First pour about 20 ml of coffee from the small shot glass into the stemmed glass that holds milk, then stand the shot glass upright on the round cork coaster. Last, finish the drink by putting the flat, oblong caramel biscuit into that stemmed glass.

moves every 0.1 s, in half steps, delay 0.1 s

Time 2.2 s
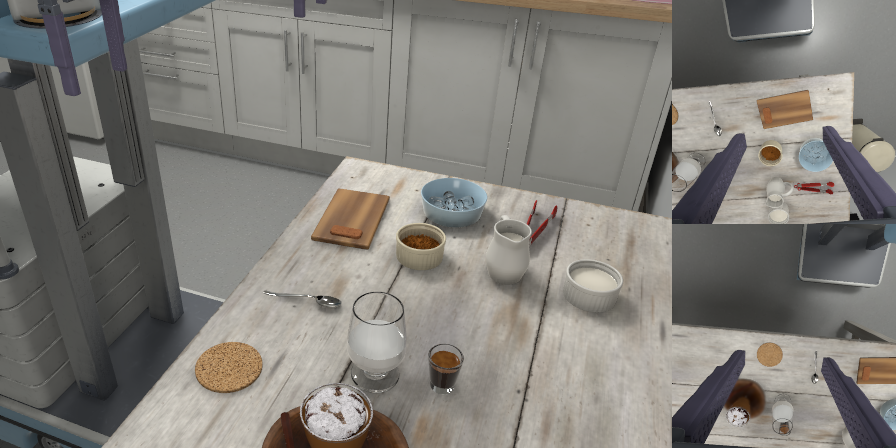C533 R427575451500600500538500593080e400464500 L492575535500600500538500593080e449469577

hold
R500502500 L500502500
R500512500e500512500 L500512500e500512500
R500524500e500524500 L500524500e500524500
R500540500e500540500 L500540500e500540500
R500552500e501550498 L500552500e501550498
R500564500e503556492 L500564500e504558495
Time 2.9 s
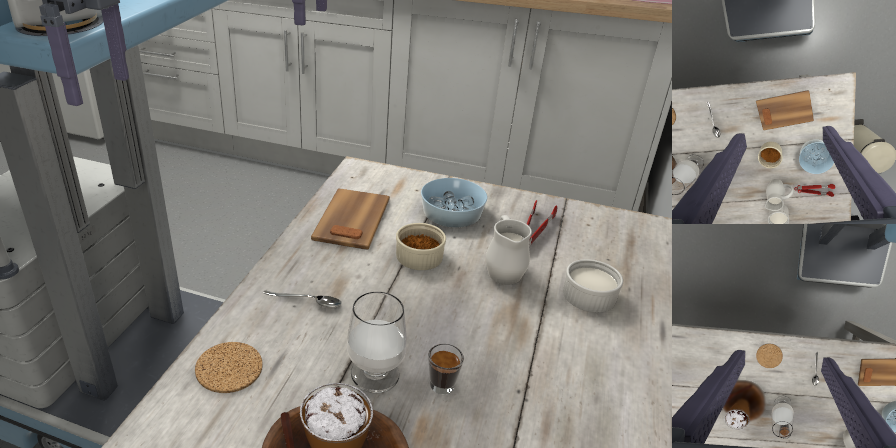C533 R427580451500600500538500593080e400469500 L492581535500600500538500593080e450474576

R500566500e503558492 L500568500e504558495
R500564500e504558495 L500564500e502558497
R500560500e501558498 L500558500e500558500
R500558500e500558500 L500556500e499558502
R500558500e499558502 L500558500e500558500
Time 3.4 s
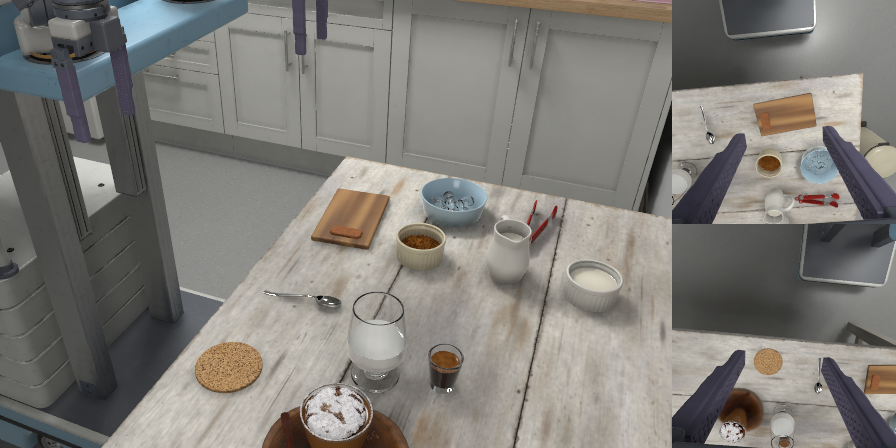C533 R427592451500600500538500593080e400478499 L492592535500600500538500593080e450483576

R500554500e498558503 L500554500e499556502
R500554500e499558502 L500556500e499556502
R500556500e499556502 L500556500e499556502
R500556500e500556500 L500556500e500556500
R500556500e500556500 L500556500e500556500
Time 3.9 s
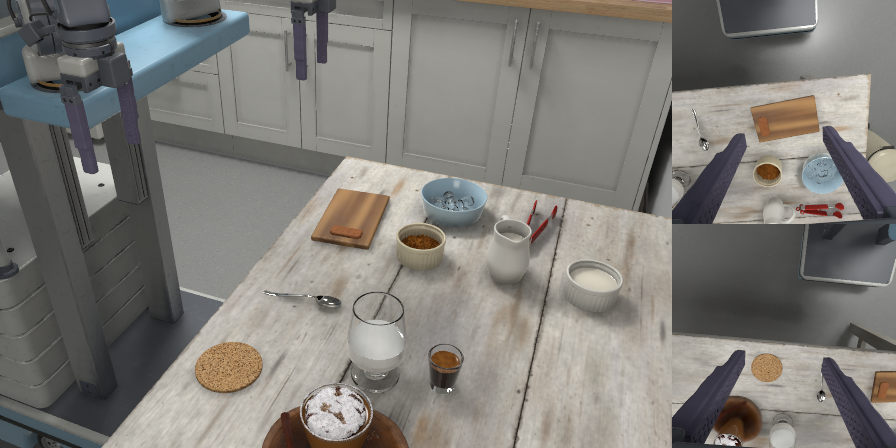C533 R427603451500600500538500593080e400490499 L492604535500600500538500593080e450494576

R500554500e499556502 L499554502e499556502
R500554500e499556502 L500556500e499556502
R500556500e500556500 L500556500e500556500
R500556500e500556500 L500556500e500556500
R500554500e499556502 L500554500e499556502
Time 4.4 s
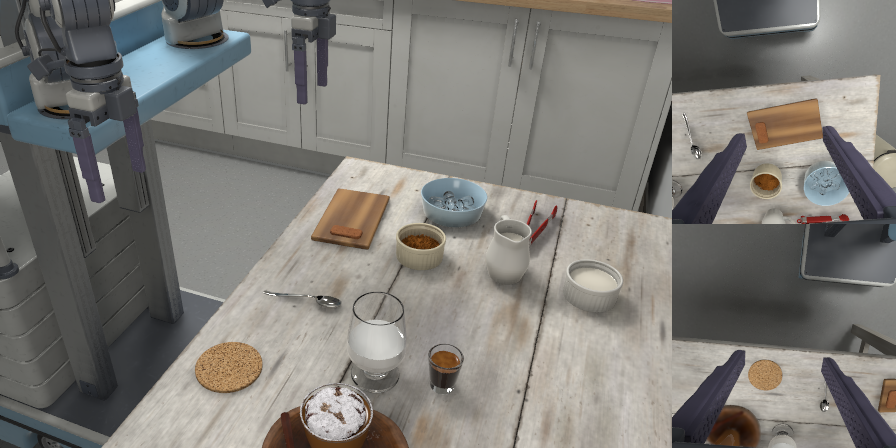C533 R427614451500600500538500593080e400501499 L492615535500600500538500593080e450506576

R499548502e497556508 L500548500e496556505
R500536500e495548509 L500536500e493548505
R500522500e497532508 L500522500e496532505
hold
R500504500
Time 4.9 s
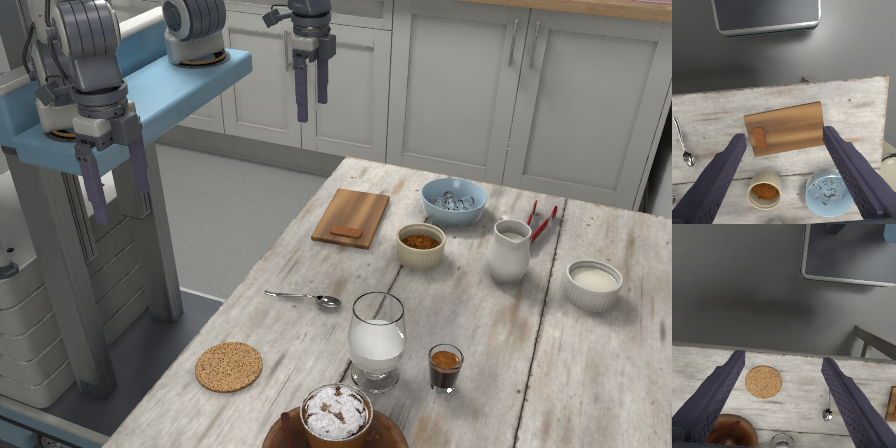C533 R427622451500600500538500593080e400511500 L492623535500600500538500593080e449516576

hold
hold
R512502497500496500492
R530502491500492500500
R563502481498486499500
R593502472497484498500
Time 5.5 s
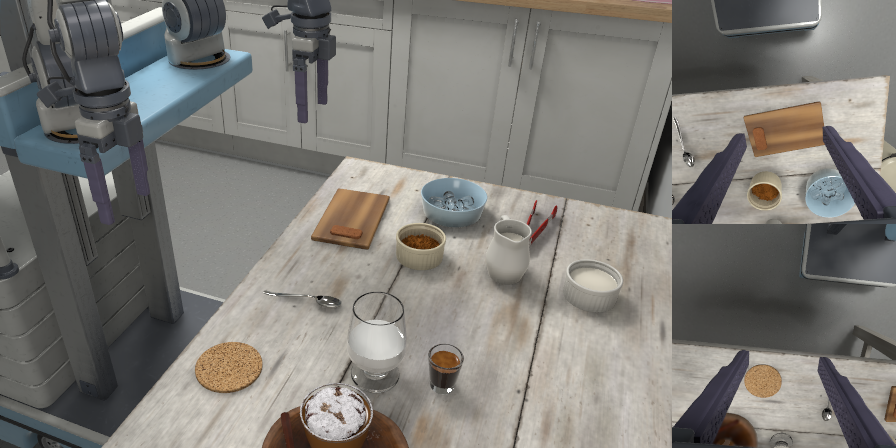C533 R428622450500600500536500593072e400512500 L492623535500600500538500593080e449516577

R620502464494486495500
R632504461491492493500
R639504459490498490500
R642506458491502488500
R643506457491504488500
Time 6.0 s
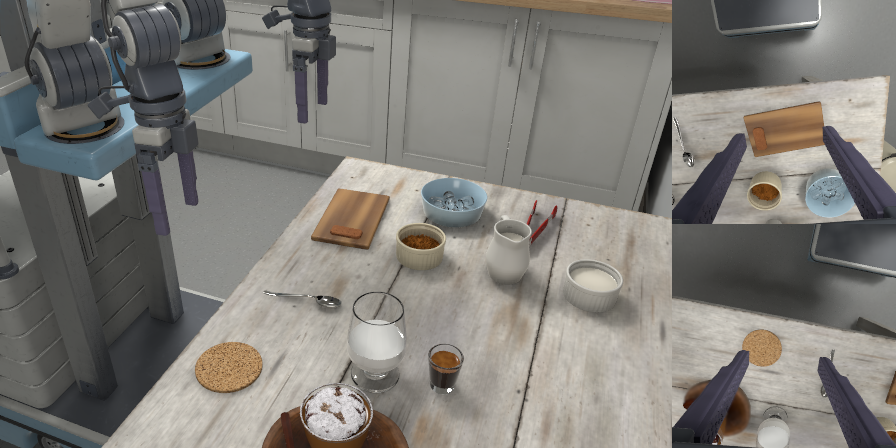C533 R450623444503600496529503596072e410515491 L492623535500600500538500593080e449516577

R642508458491506485500
R642510458491508485500
R640512457492510484500
R640514457494512485500
R640518457494514485500
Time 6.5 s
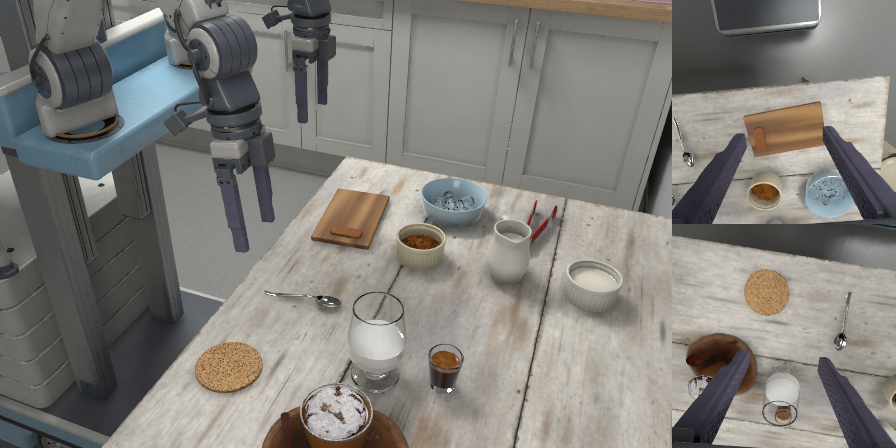C533 R478624435511599490533506594072e425522483 L492623535500600500538500593080e449516577

R639520459494514485500
R640524460495516483500
R638528460496516482500
R638534460496516482500
R636542459496516482500
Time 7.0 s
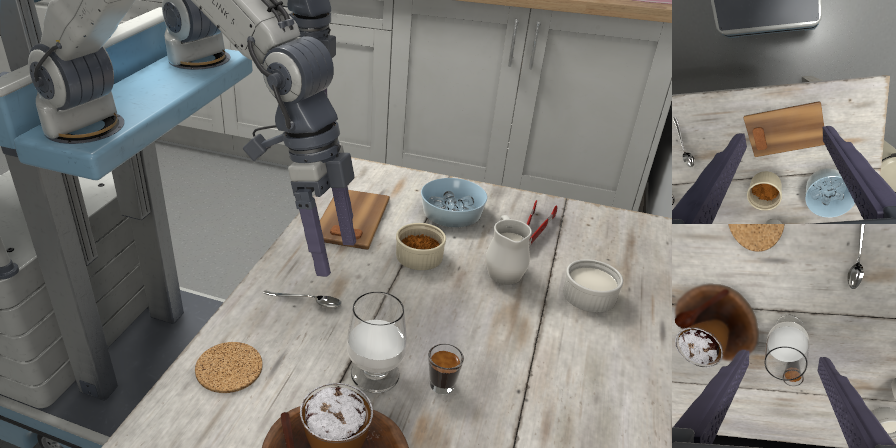C533 R509629426520597485544505589072e444538475 L492623535500600500538500593080e449516577

R633548460498516483500
R626560462500516484500
R618572466500512487500
R599590471
R580600476
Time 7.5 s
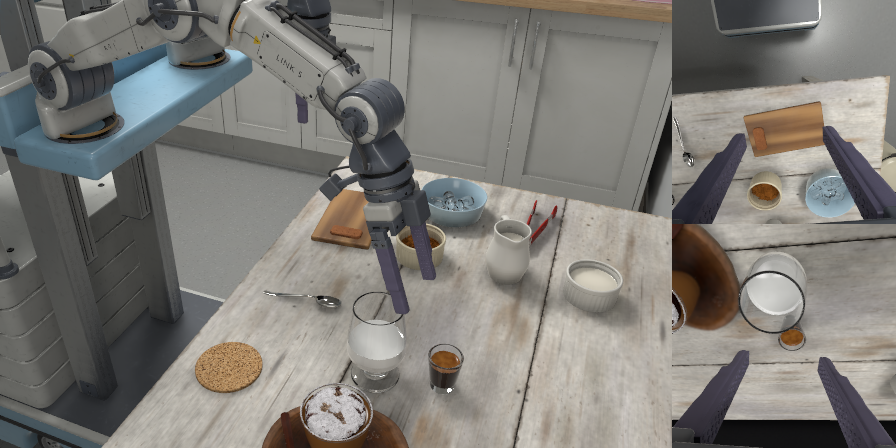C533 R532638419527595482553501585072e456558470 L492623535500600500538500593080e449516577

R551592484498500496500
R527572491
R511542496
hold
hold
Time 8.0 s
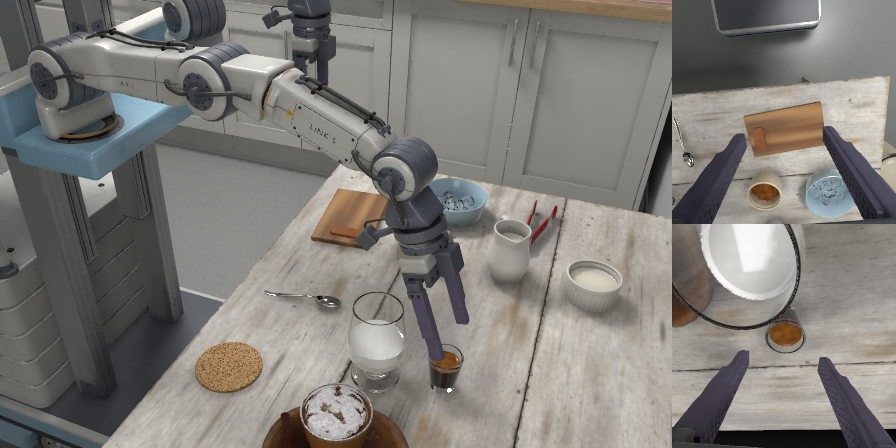C533 R542655416529594481554500584072e463581467 L492623535500600500538500593080e449516577

hold
hold
R500508500
R499520502
R497540500502500501500
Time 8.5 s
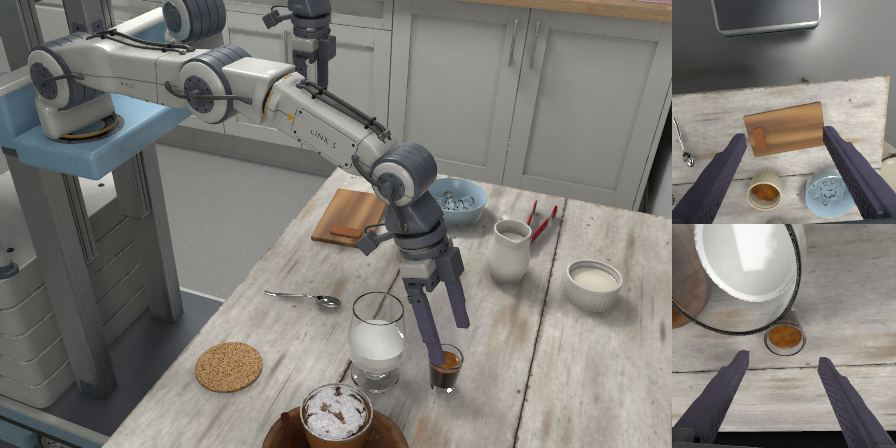C533 R542656416530594481554500584072e463582467 L492623535500600500538500593080e449516576

R496554502
R497554500
R500542500
R500526500
hold
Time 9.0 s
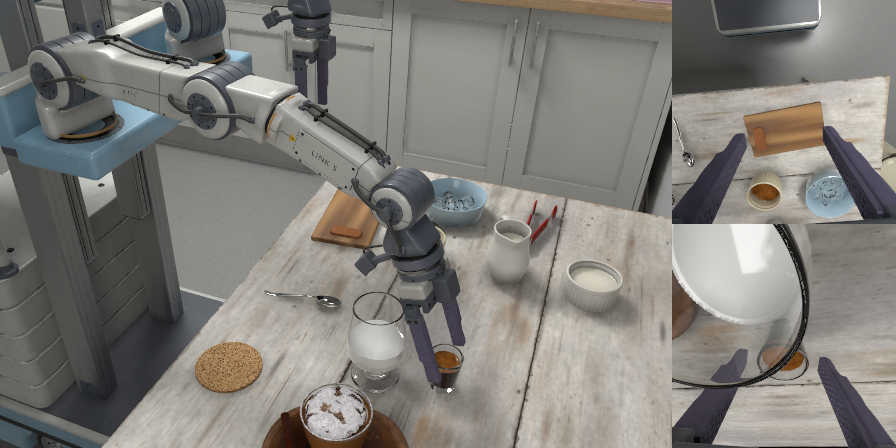C533 R542665416529594482554500584072e463589466 L492623535500600500538500593080e449516577

hold
hold
hold
R500500500500500500470
hold
hold
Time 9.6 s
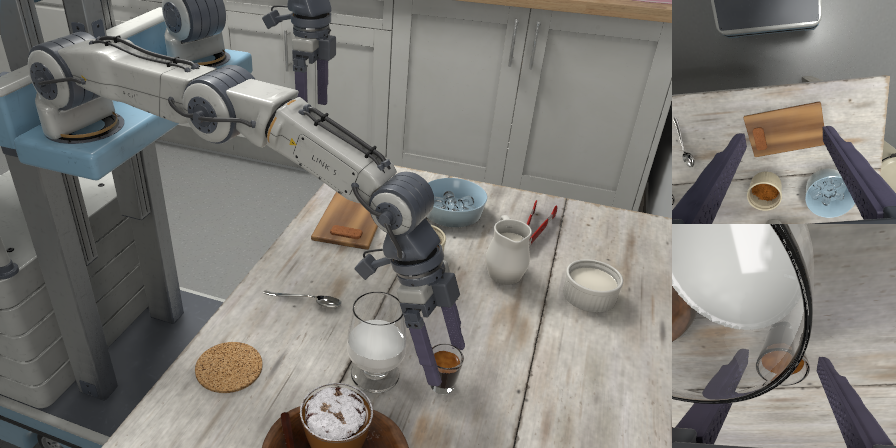C533 R542666416529594482554500584055e463589466 L492623535500600500538500593080e449516576

hold
hold
R500500500500500500493
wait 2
R500490500
R499476502
R499450502
R496426502
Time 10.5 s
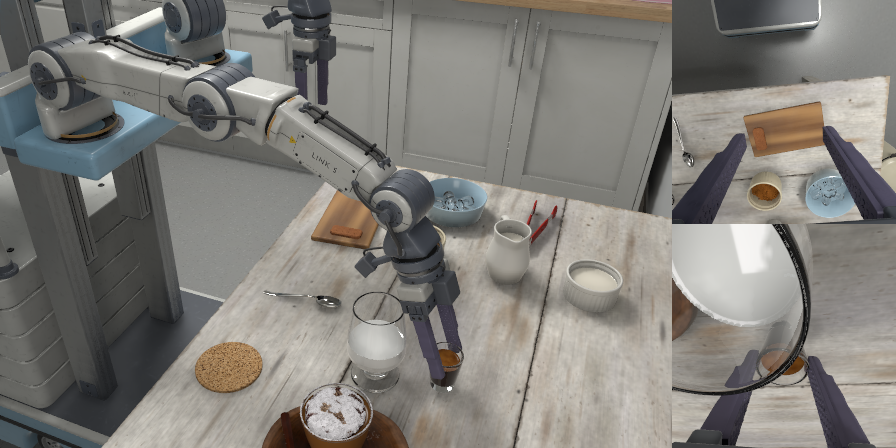C533 R542663416529594482554500584048e463586466 L492623535500600500538500593080e449516576

R490402503
R482386504
R473382505500502500500
R468388505498502499500
R462398506493504492500
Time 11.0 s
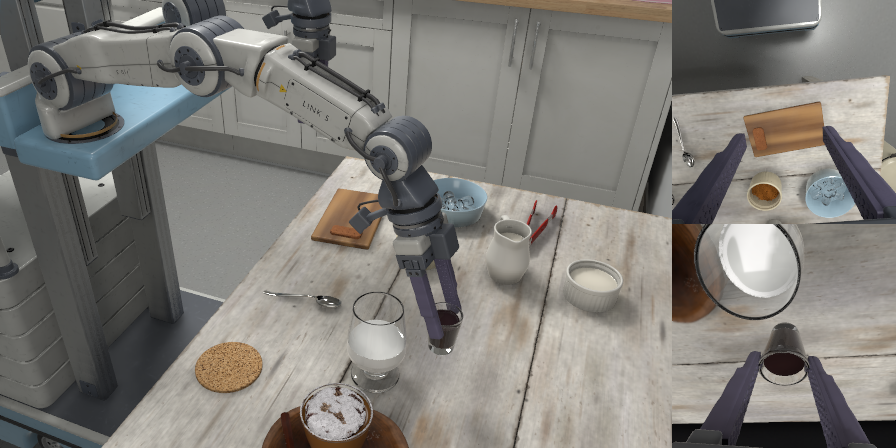C533 R539645417529594482554500584048e461572467 L492623535500600500538500593080e449516576

R457408507490504484500
R443418508484504478500
R430430511481504472500
R425456512483506474500
R426482513484506478500
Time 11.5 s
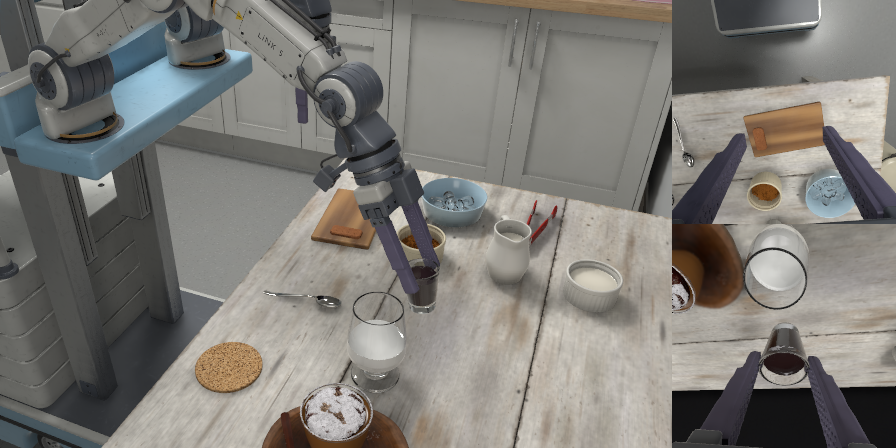C533 R529628418541587472556500583048e450546473 L492623535500600500538500593080e449516576

R444506510490504484500
R464518507
hold
R493510502498500499500
hold
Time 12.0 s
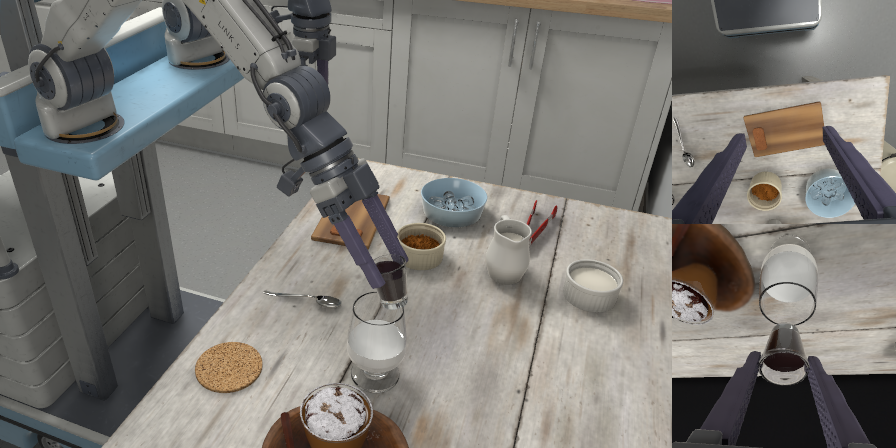C533 R521628420547581466558500581048e441535477 L492623535500600500538500593080e449516576

hold
R500500500
hold
hold
hold
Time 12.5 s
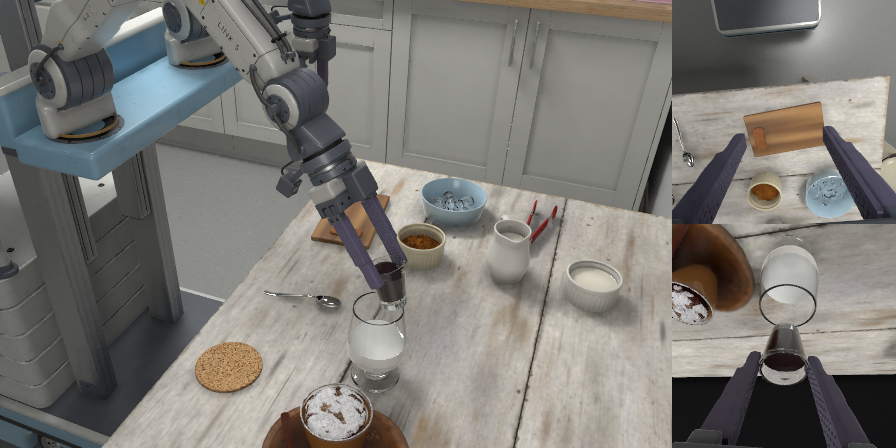C533 R520629420548581466558500581048e441535477 L492623535500600500538500593080e449516576

hold
hold
hold
hold
hold
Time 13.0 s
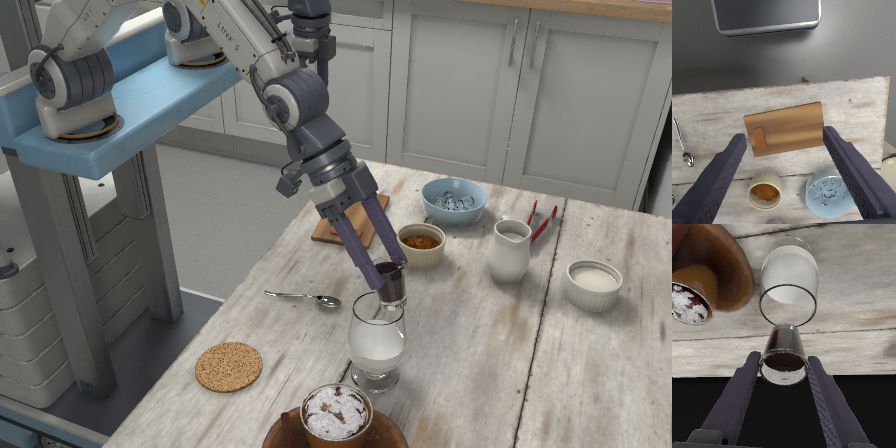C533 R520629420548581466558500581048e441535477 L492623535500600500538500593080e449516576

R500502500495500491500
R501504498486500482500
R501506498479500471500
R501506498474500465500
R502504501472500461500
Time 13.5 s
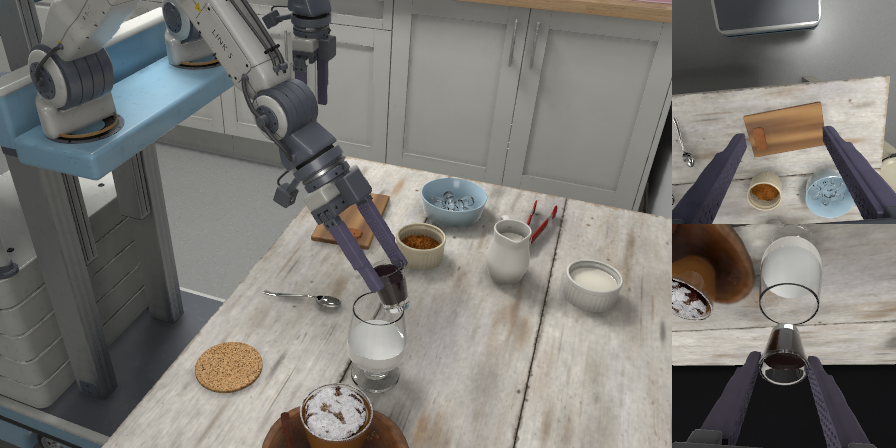C533 R521630419555573460558500581048e441535477 L492623535500600500538500593080e449516576

R502504501471500459500
R503504500471500459500
R503506500469500458500
R501508498469500458500
R500510500471500459500
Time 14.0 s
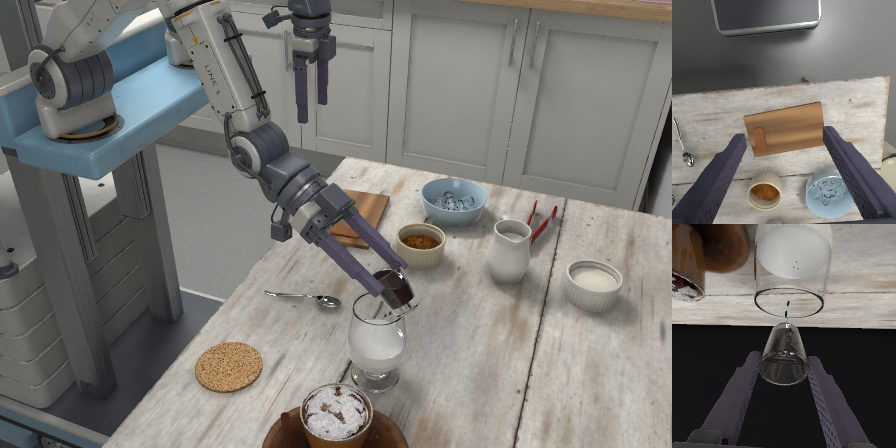C533 R521631419573544448558500581048e445540474 L492623535500600500538500593080e449516576

R499510502474500462500
R499506502477500467500
R497504500484500478500
hold
hold
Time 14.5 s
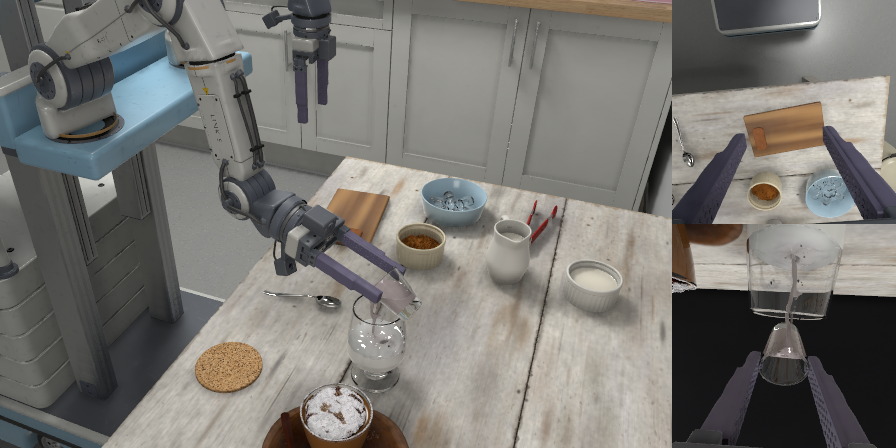C533 R521633419580521443558500581048e451550470 L492623535500600500538500593080e449516577

R500498500
R500496500505500507500
R503494500512500517500
R503488500519500528500
R501486498524500534500
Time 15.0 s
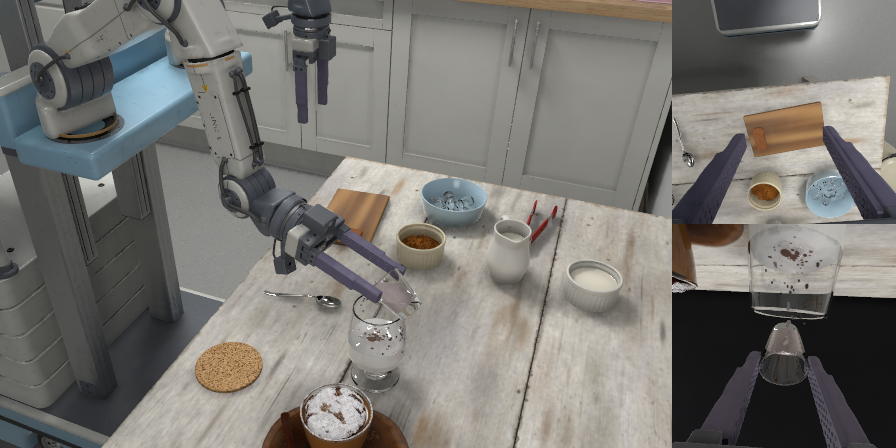C533 R521633419579526444558500581048e450549470 L492623535500600500538500593080e449516576

R500486500528500539500
R496488502529500541500
R496490502531500542500
R495492503531500542500
R496492502531500542500
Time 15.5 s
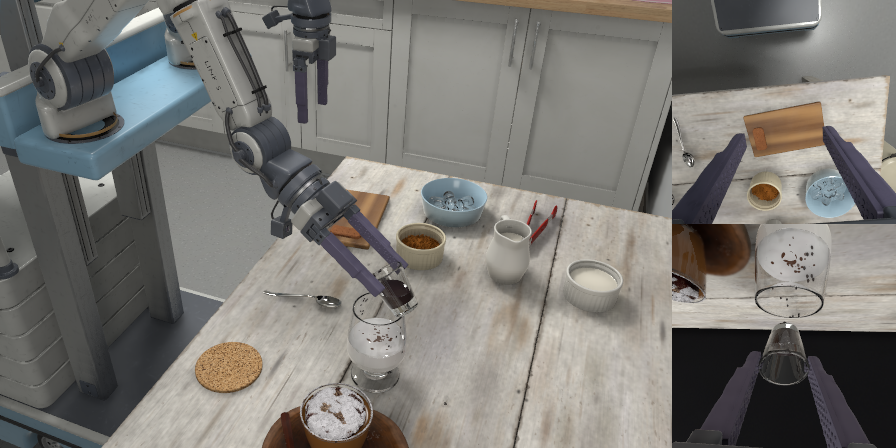C533 R521630419566558453558500581048e442536476 L492623535500600500538500593080e449516576

R496490502529500541500
R496490502526500538500
R496492502521500532500
R498494503515500520500
hold
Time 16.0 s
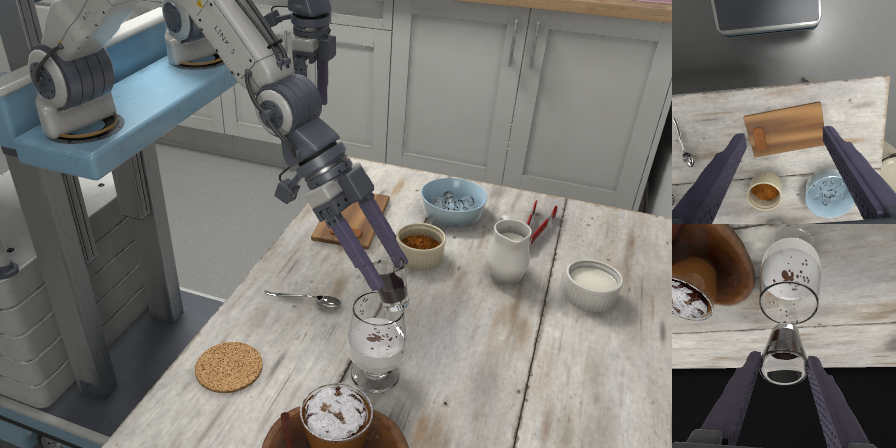C533 R521629420549579464558500581048e441535477 L492623535500600500538500593080e449516576

hold
R499500502502500501500
hold
hold
R500500500
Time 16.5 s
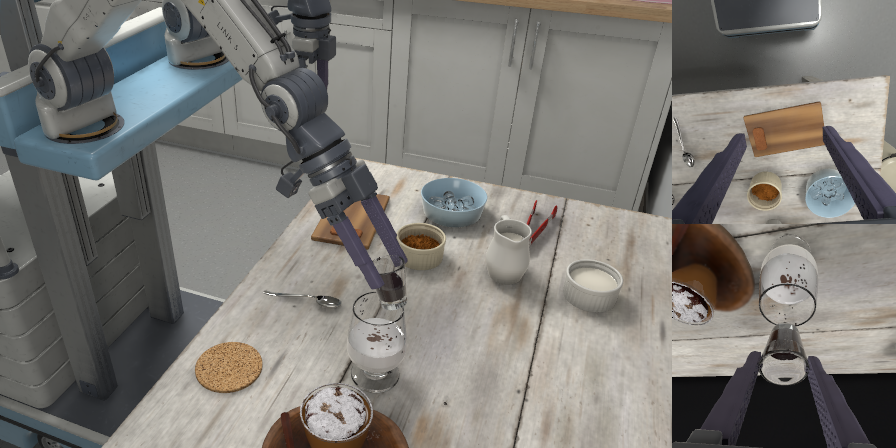C533 R520629420548581466558500581048e441535477 L492623535500600500538500593080e449516576

hold
hold
hold
hold
hold
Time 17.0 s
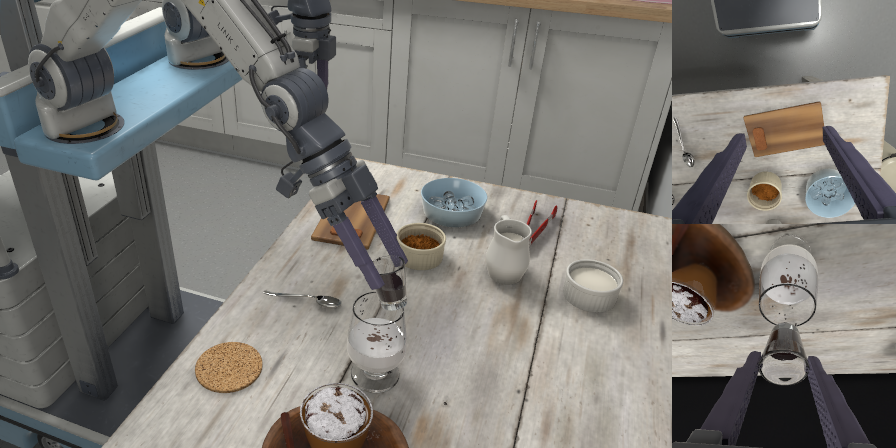C533 R521629420548581466558500581048e441535477 L492623535500600500538500593080e449516576

hold
hold
R497498500 L501500498500500500472
R492492501 L506508492
R480488502500502503500 L514518483500500503500
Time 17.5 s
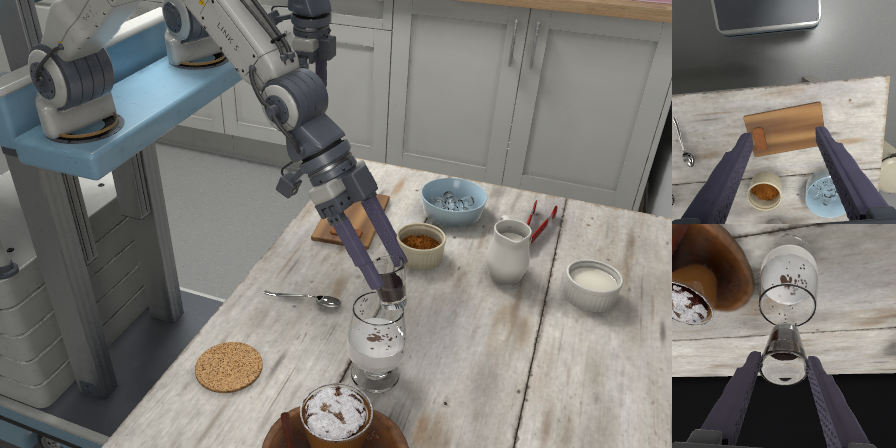C533 R520629420548581466558500581048e441535477 L492623535500600500538500593053e449516576

R454492504504504508500 L526538467504500511500
R425502508510508513500 L535556452507498521500
R397516508515512520500 L545572439509496527500
R379530512520514523500 L549582431511496534500
R369542515522514527500 L550588430512494537500
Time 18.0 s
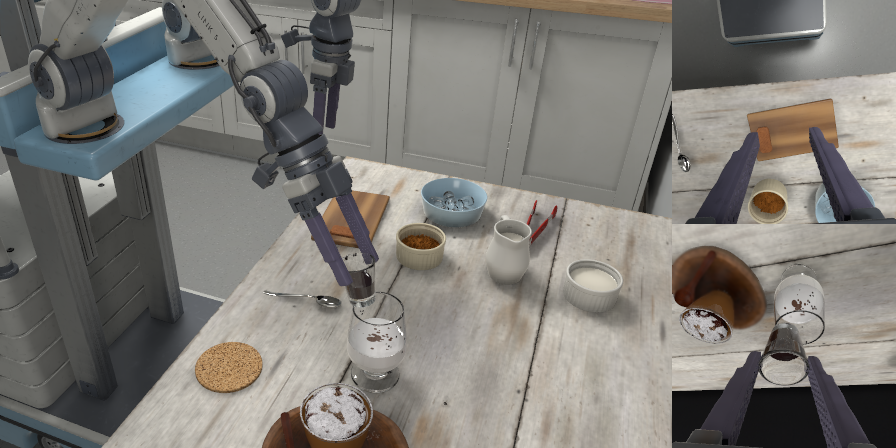C533 R508629421541586468562500579048e437531478 L498632527489599504537500593052e460523567

R369552515523516526500 L548594429513494538500
R373560513517516521500 L546598435515494540500
R379564512510516513500 L542602439513494538500
R385570511505516507500 L535604449513494533500
R390578511503518502500 L529602459510496526500
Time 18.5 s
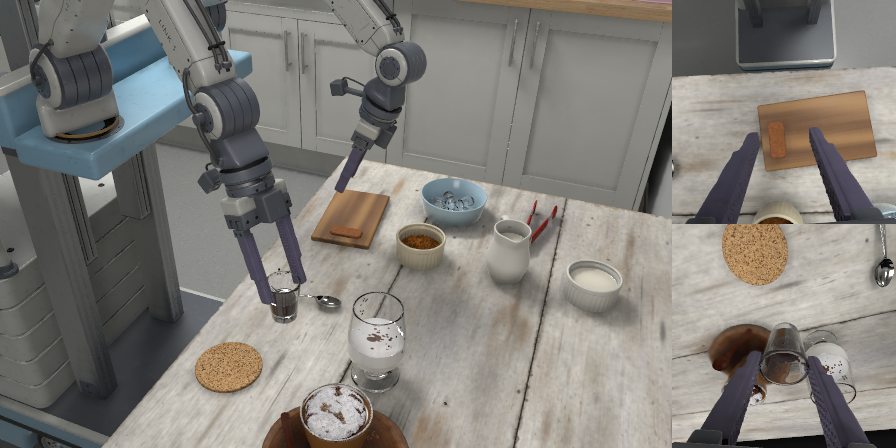C533 R481641424525594475570500571048e429528475 L508653513461591513532500595052e485559547

R400590508502518501500 L519586472
R414598506502516501500 L512566484
R435594505 L506538492500500503500
R455582503500508500500
R476562502 L501506498
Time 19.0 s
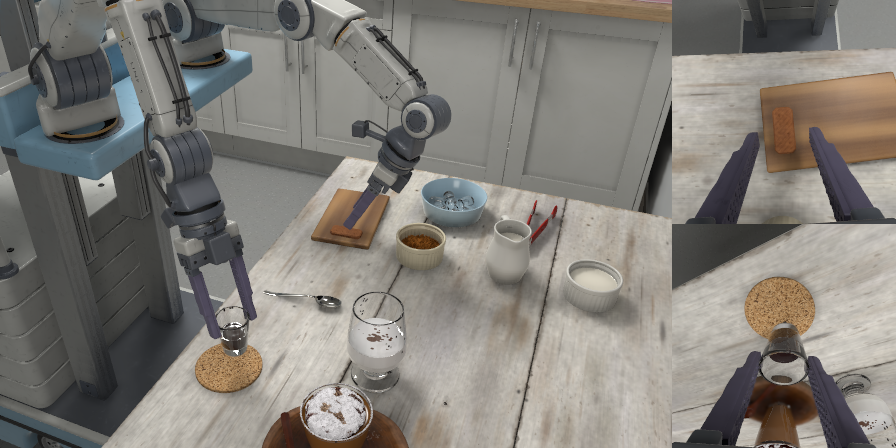C533 R466658425522594474577500564048e429532469 L511665509454587516532500595052e490578543

R487540500 L500502500
R494522501
hold
hold
R500500500
